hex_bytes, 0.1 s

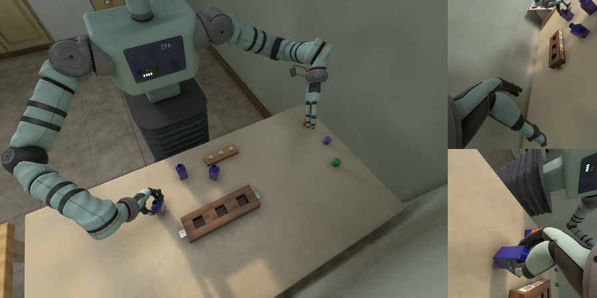R -210 674 220, 40 91 -6, 15 0 99, 27, tips 13 19 104, 20 58 105, 6 59 105. L 296 523 474, 21 92 -33, 33 26 91, 81, tips 13 10 103, 18 -89 104, 3 -90 105. Base. Camera 724, 1 83 55, 100 -1 0

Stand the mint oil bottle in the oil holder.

7A37F77A081C8058A6D9280080080080080080080180C80A800800800800800800000800800800800800800800800800800800800
